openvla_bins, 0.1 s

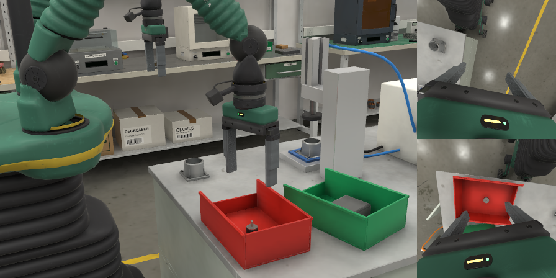R 87 69 936, 4 95 31, -67 -20 71, 99. L -170 -224 1470, 3 95 31, -40 -27 88, 110. Base. Camera 1341, -4 -95 -31

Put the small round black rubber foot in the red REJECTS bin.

128 121 126 128 128 128 255 128 128 128 128 128 128 255 128 128 128
